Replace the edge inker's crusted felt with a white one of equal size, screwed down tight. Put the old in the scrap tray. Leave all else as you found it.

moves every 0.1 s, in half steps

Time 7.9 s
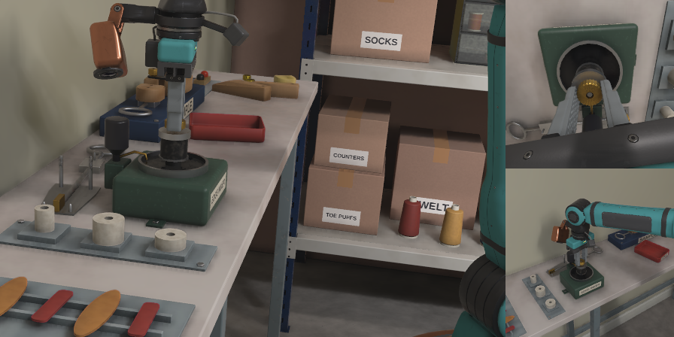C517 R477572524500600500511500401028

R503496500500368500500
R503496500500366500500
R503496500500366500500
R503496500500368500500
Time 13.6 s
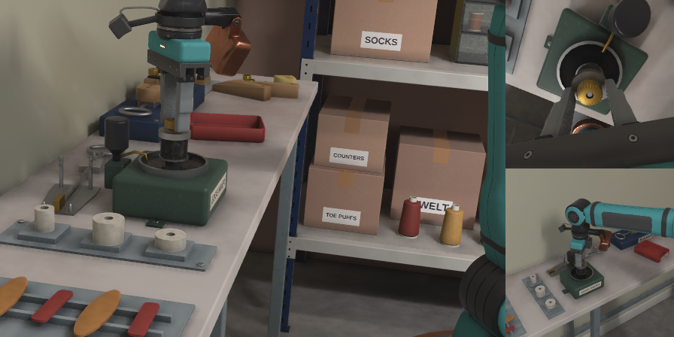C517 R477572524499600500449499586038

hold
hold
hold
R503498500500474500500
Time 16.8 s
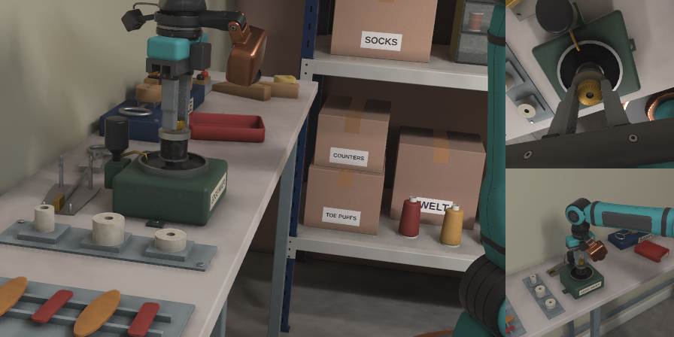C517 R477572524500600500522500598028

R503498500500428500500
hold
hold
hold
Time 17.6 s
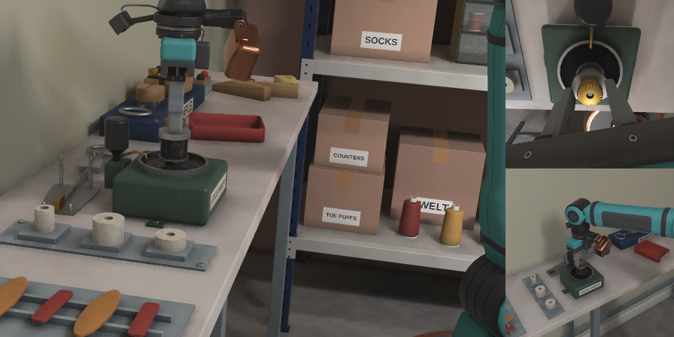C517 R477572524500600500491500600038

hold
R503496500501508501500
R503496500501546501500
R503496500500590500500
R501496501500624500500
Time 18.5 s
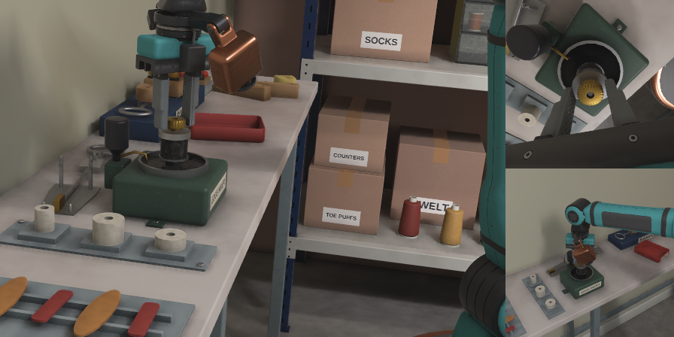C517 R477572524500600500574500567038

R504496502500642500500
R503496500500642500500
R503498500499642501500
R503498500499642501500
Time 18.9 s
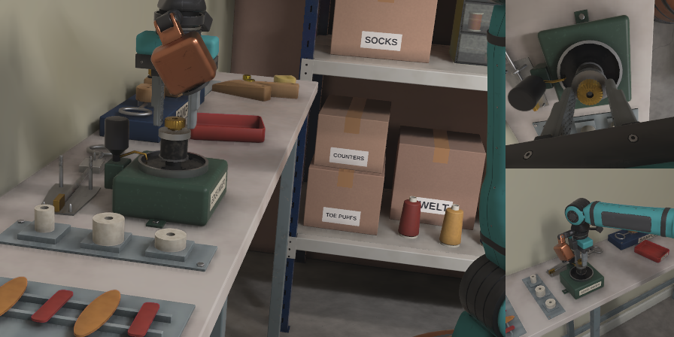C517 R477572524500600500598500479038

R503498500499640501500
R503496500499640501500
R503496500500642500500
R503496500500642500500
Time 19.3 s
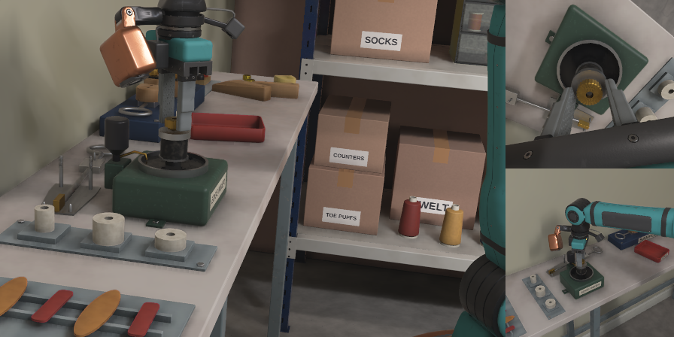C517 R477572524500600500550500414038

R503498500500642500500
R503498500500642500500
R503498500501642501500
R501496501501642501500
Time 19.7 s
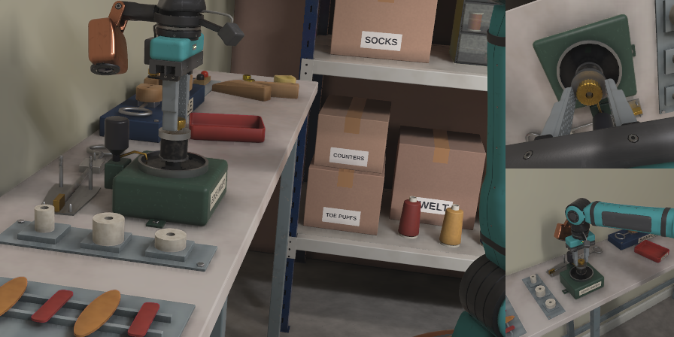C517 R477572524500600500479500402038

R503496500501640501500
R503496500500640500500
R503498500500642500500
R503498500500642500500
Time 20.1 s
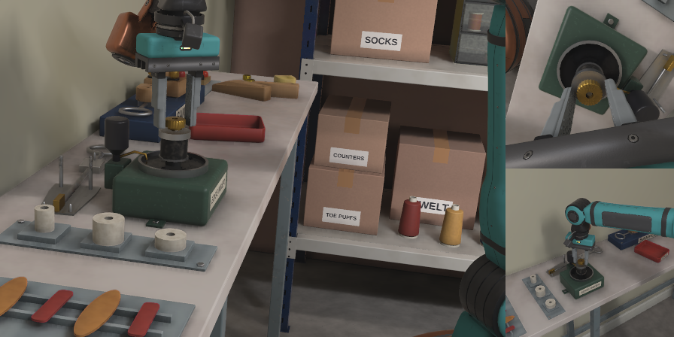C517 R477572524500600500409500459038

R503498500500642500500
R503496500500642500500
R501496501500642500500
R501498501500642500500
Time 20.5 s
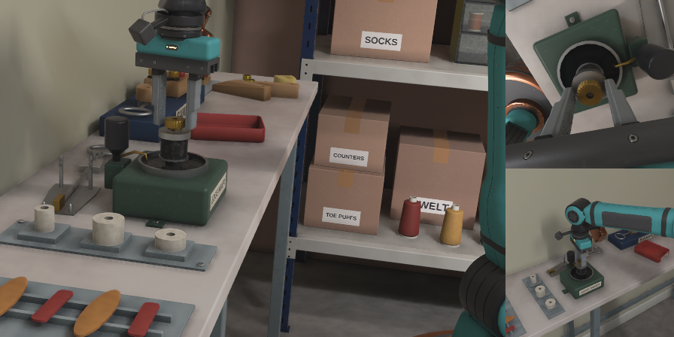C517 R477572524500600500405500530038

R503498503500634500500
R504498502500594500500
R503496500500550500500
hold
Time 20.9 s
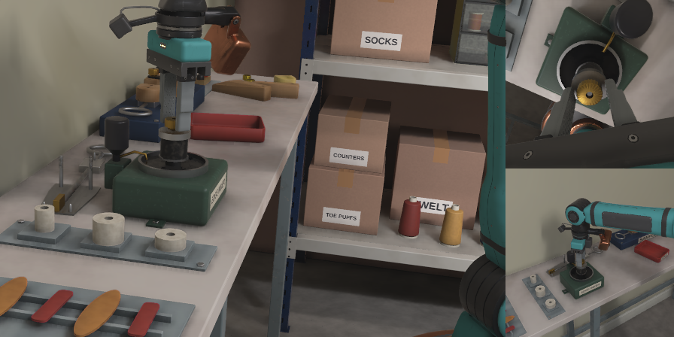C517 R477572524500600500448500585038

R503498500500504500462
hold
hold
hold
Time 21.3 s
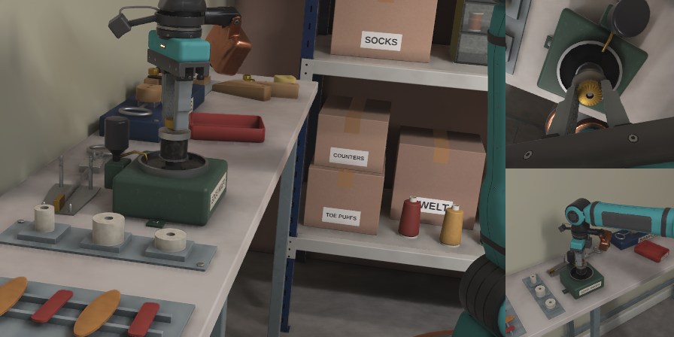C517 R477572524500600500450500586029

R503496500500492500500
R503496500500454500500
R503496500500408500500
R503496500500376500500
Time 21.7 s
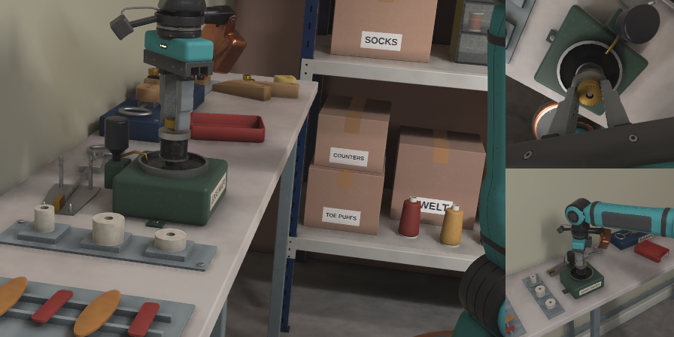C517 R477572524500600500438500578029

R503496500500364500500
R503496500500360500500
R503496500500358500500
R503496500500358500500
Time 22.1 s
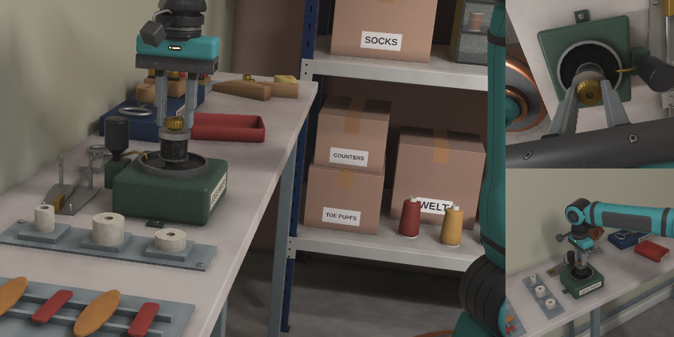C517 R477572524500600500400500500029

R501496501500358500500
R501496501500358500500
R501496501500358500500
R501496501500358500500
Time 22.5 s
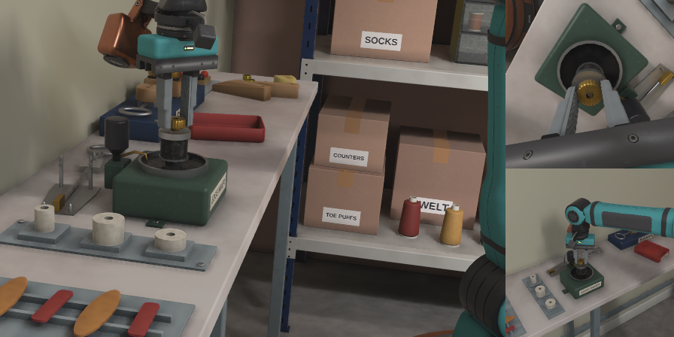C517 R477572524500600500433500426029

R501496501500358500500
R501496501500358500500
R501496501500360500500
R501496501500360500500
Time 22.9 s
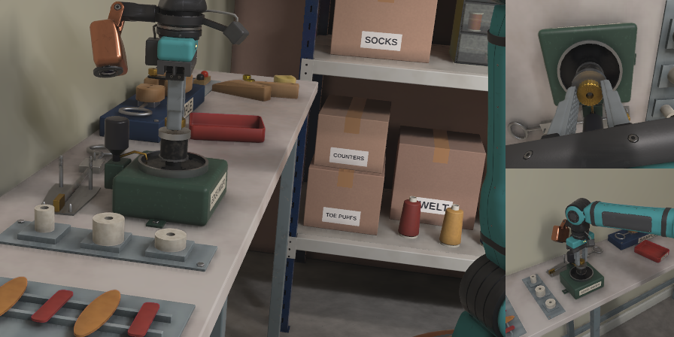C517 R477572524500600500510500400029

R503496500500358500500
R503496500500358500500
R503496500500358500500
R503496500500358500500
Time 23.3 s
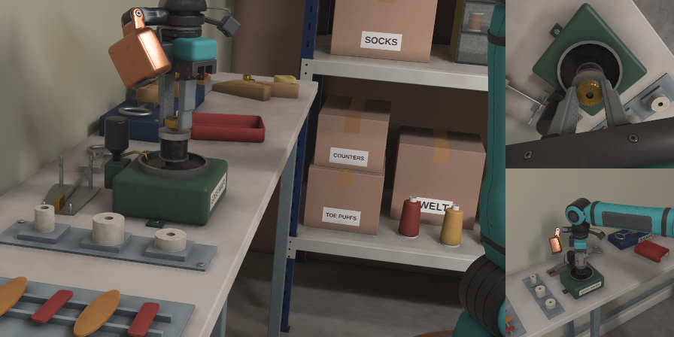C517 R477572524500600500574500432029

R503496500500358500500
R503496500500358500500
R503496500500358500500
R503496500500358500500
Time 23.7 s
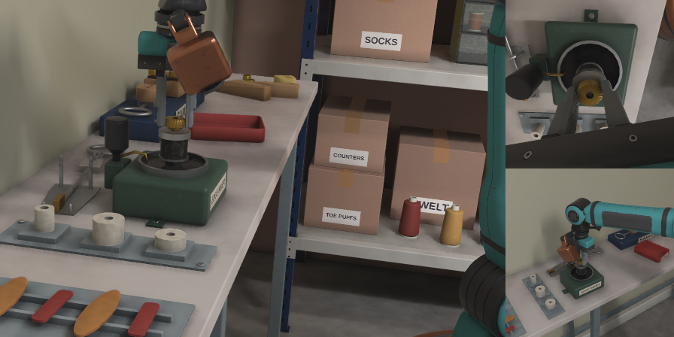C517 R477572524500600500600500509029

R503496500500358500500
R503496500500360500500
R503496500500360500500
R503496500500358500500
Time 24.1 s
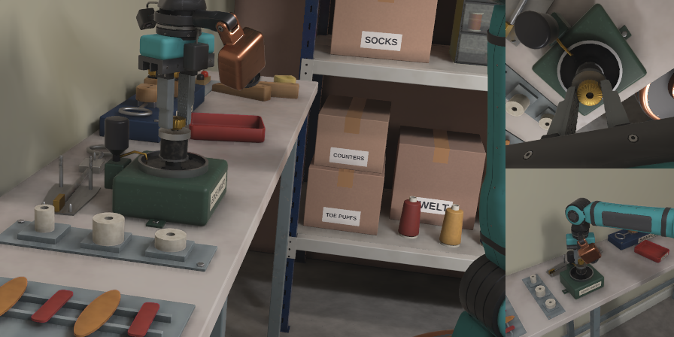C517 R477572524500600500560500580029

R503496500500366500500
R503496500500404500500
hold
R503496500500482500500
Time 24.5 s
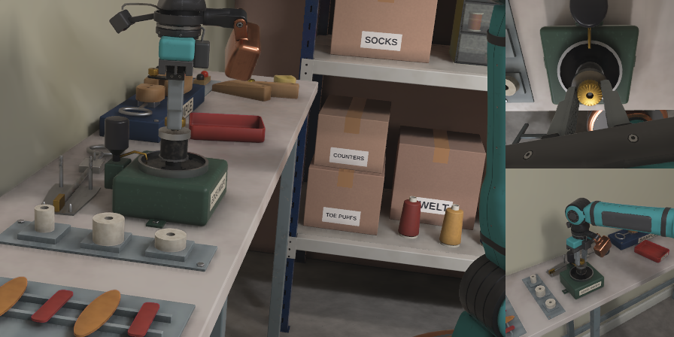C517 R477572524500600500495500600029

hold
hold
hold
R503496500500500500510
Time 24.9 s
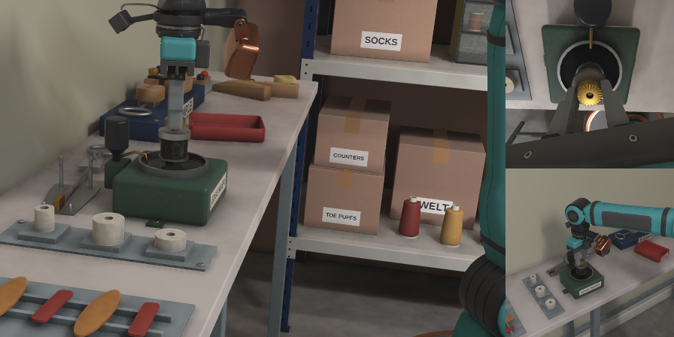C517 R477572524500600500491500600029

hold
hold
hold
R503498500500524500500
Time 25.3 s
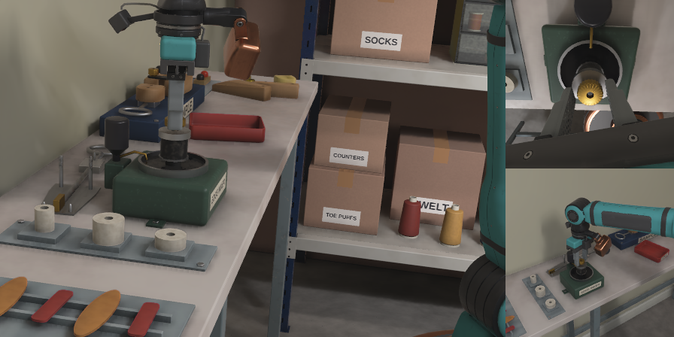C517 R477572524500600500491500600039

R503498500499570501500
R503498500499610501500
R504498502500632500500
R503498503500638500500
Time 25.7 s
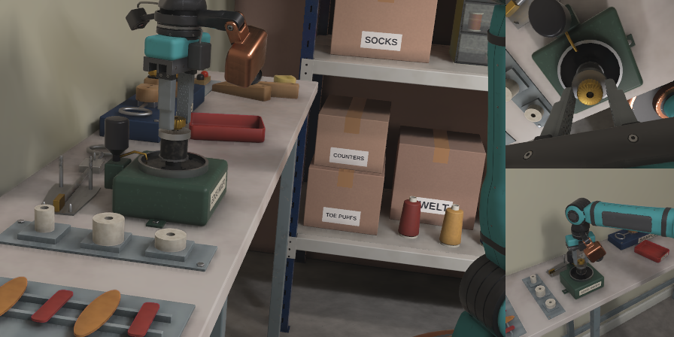C517 R477572524500600500550500586039

R501498501500642500500
R503496500500642500500
R503496500500642500500
R503496500499642501500
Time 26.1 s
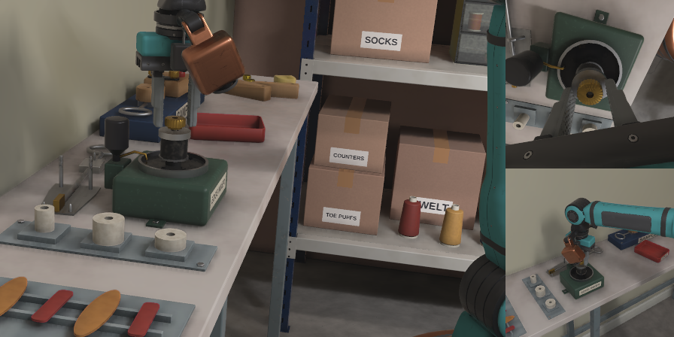C517 R477572524500600500598500521039

R503498500499642501500
R504498502499642501500
R503498500500640500500
R503496500500640500500
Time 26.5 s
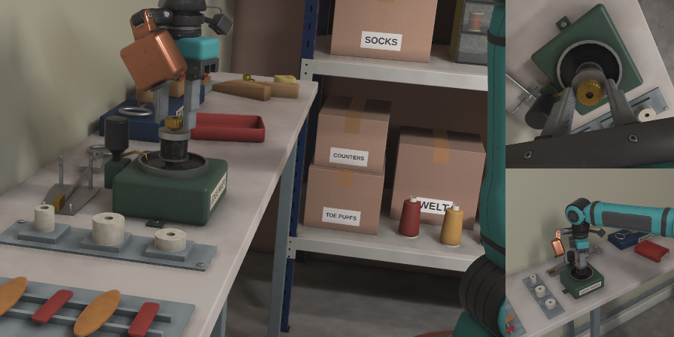C517 R477572524500600500581500441039

R503496500500642500500
R503496500500642500500
R503496500501642501500
R501498501501642501500
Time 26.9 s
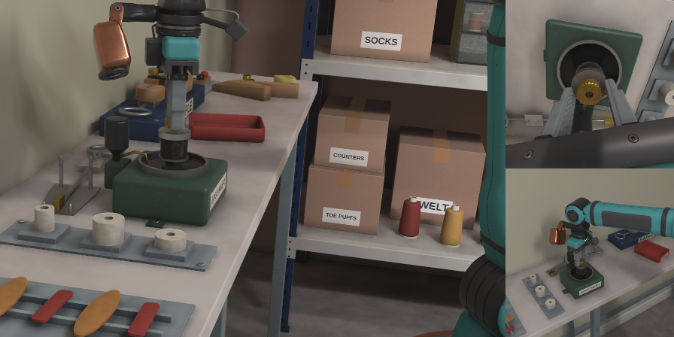C517 R477572524500600500511500401039

R503498500501642501500
R504498502499642501500
R503496500499640501500
R503496500500640500500
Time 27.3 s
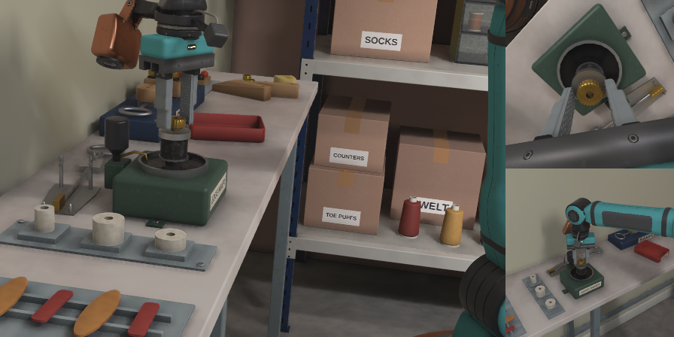C517 R477572524500600499433499425039

R503496500500640500500
R503498500500642500500
R503498500500642500500
R501498501500642500500
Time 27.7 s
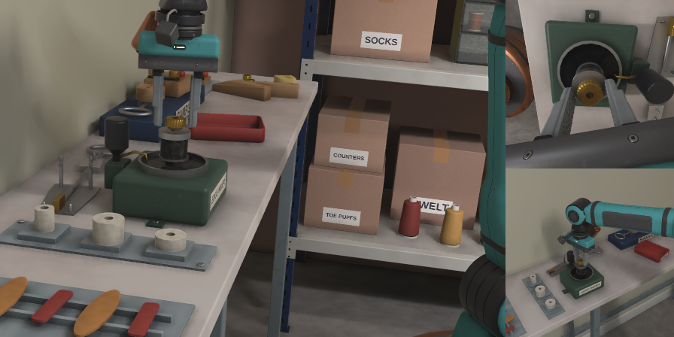C517 R477572524499600500400499499039

R501498501500642500500
R503496500500642500500
R503496500499642499500
R503496500499616499500
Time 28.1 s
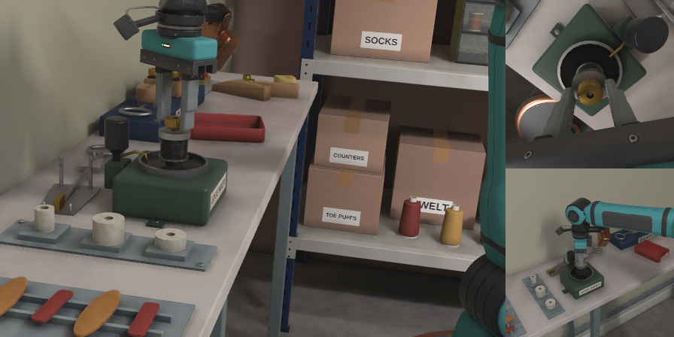C517 R477572524499600500432500573039

R501498501500572500500
hold
hold
R504496502500502500461
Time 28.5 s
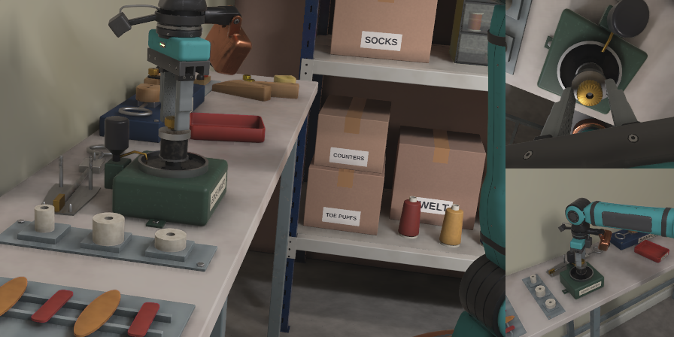C517 R477572524499600500450500586039

hold
hold
hold
R503496500500474500500
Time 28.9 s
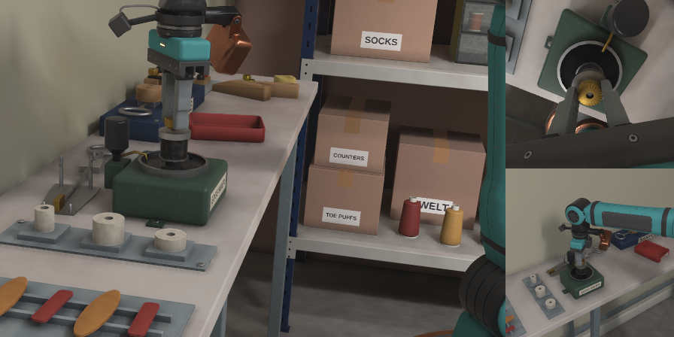C517 R477572524499600500450500586029

R503496500500430500500
R503496500500390500500
R503496500500368500500
R504496502500362500500
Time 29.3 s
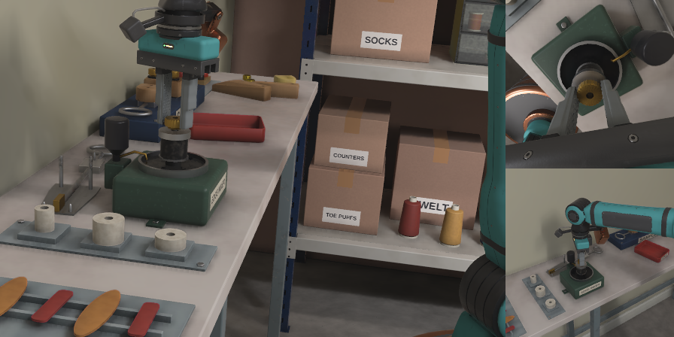C517 R477572524500600500409500541029

R504496502500358500500
R501496501500358500500
R501496501500358500500
R501496501501358501500
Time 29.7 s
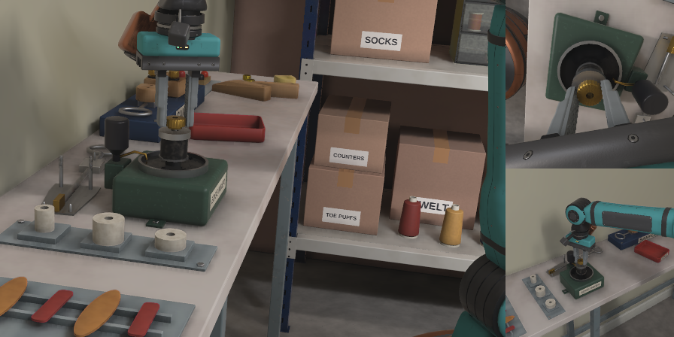C517 R477572524500600499409500460029

R501496501501358501500
R501496501501358501500
R501496501501358501500
R501496501501358501500
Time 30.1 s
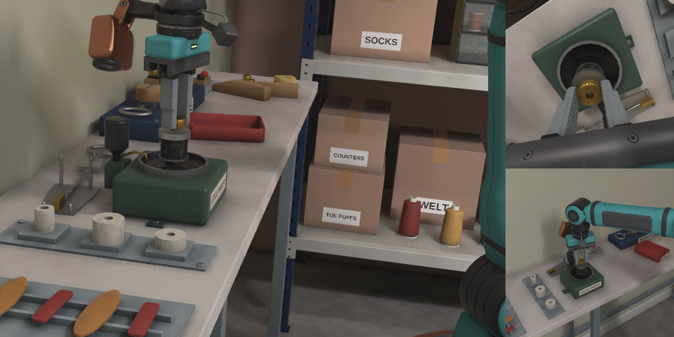C517 R477572524500600500469500405029

R501496501500360500500
R501496501500360500500
R501496501500358500500
R500496500501358501500
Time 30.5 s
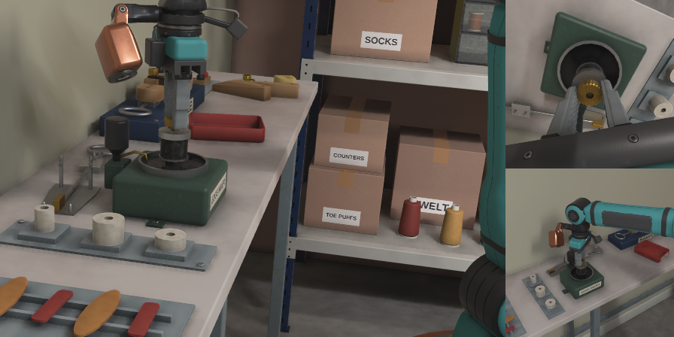C517 R477572524500600500549500413029

R500496500501358501500
R501496499500358500500
R501496499500358500500
R501496499500358500500
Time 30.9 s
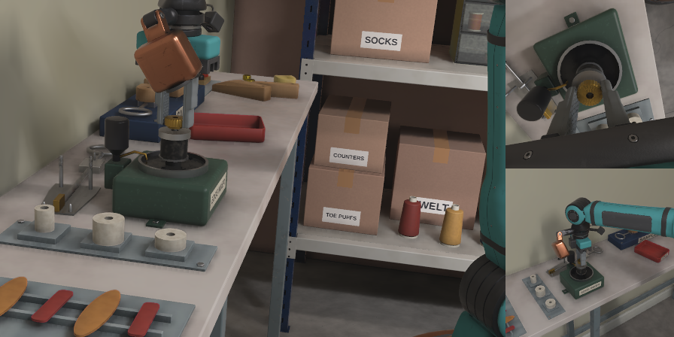C517 R477572524500600500595500468029

R501496499500358500500
R503496500500358500500
R503496500500358500500
R503496500500358500500
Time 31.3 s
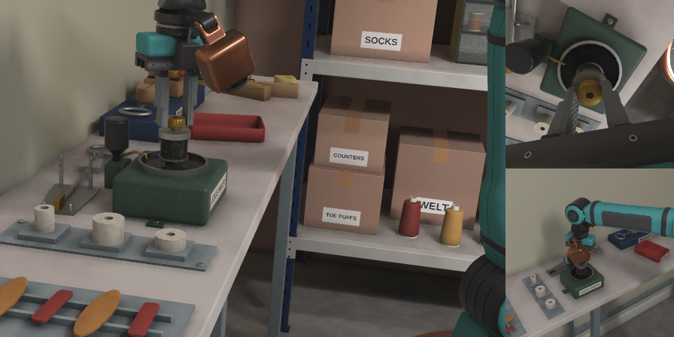C517 R477571524500600500587500549029

R503496500500358500500
R503496500500358500500
R503496500500360500500
R503496500500384500500
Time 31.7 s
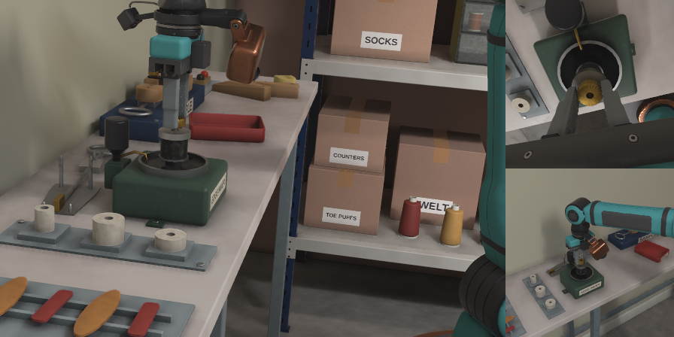C517 R477571524500600500513500599029

R503496500500428500500
hold
hold
hold
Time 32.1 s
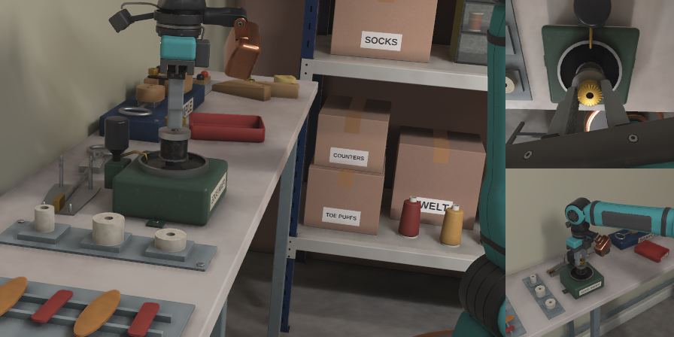C517 R477571524500600500491500600029

hold
R503496500500500500510
R503496500500500500509
hold
hold
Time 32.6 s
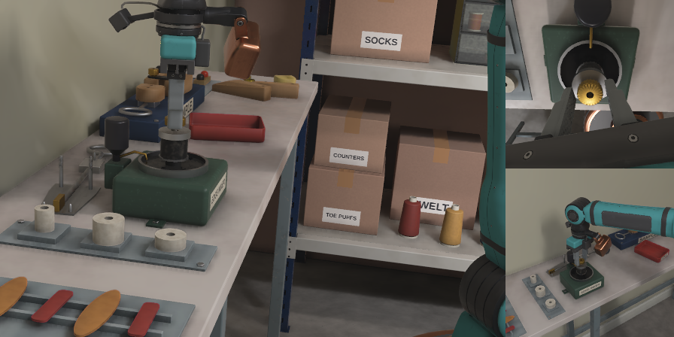C517 R477571524500600500491500600038

R503498500500506500500
R503498500499544501500
R503498500499588501500
R504498502500622500500
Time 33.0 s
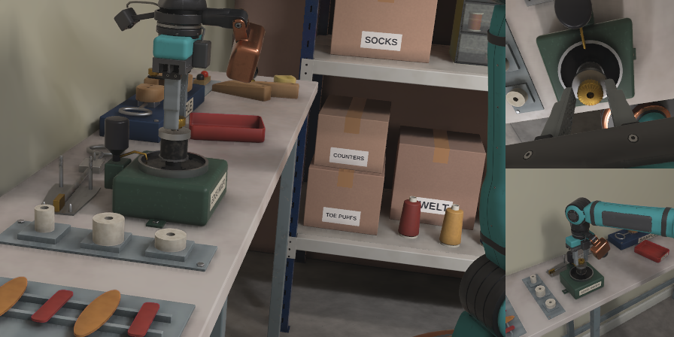C517 R477571524500600500521500598038

R504498502500634500500
R503498500500638500500
R501496501499638501500
R501496501499638501500
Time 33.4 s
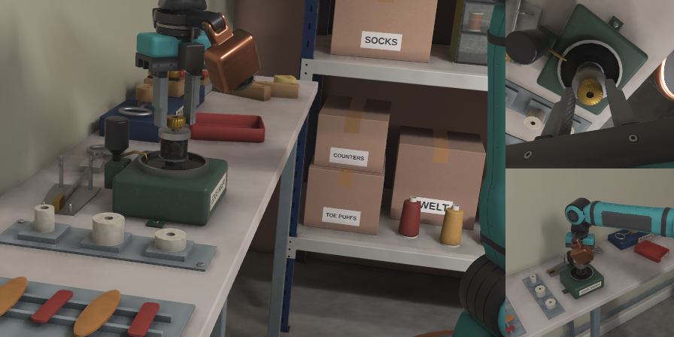C517 R477571524500600500585500552038

R501496501499638501500
R503498500500638500500
R503498500500638500500
R503498500500638500500
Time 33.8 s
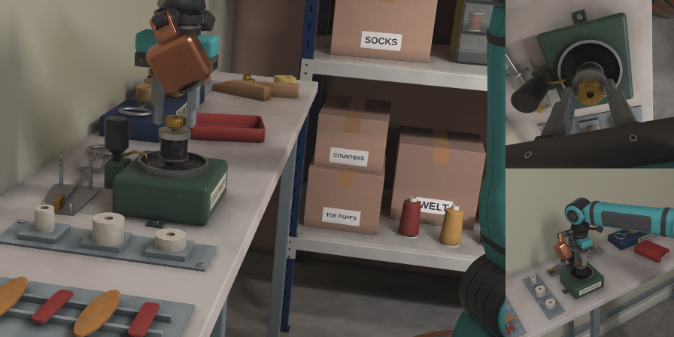C517 R477572524500600500596500474038

R504496502499638501500
R504496502499638501500
R504496502499638501500
R503498500500638500500
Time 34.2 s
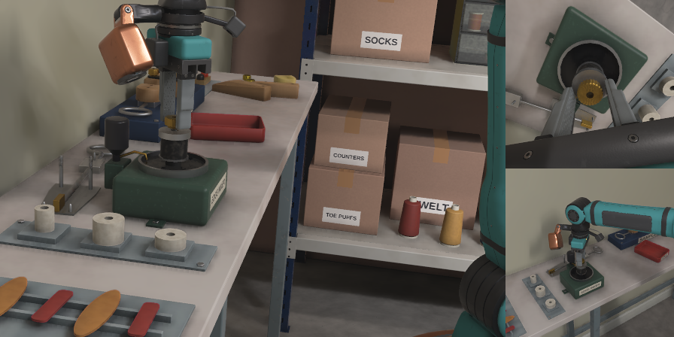C517 R477571524500600500547500412038

R503498500500638500500
R503498500500638500500
R503496500501638501500
R503496500501638501500
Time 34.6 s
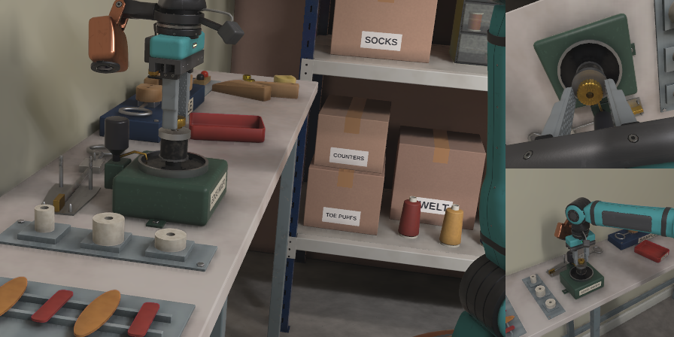C517 R477571524500600500468500405038

R503496500500638500500
R503498500500638500500
R503498500500630500500
R503498500500592500500
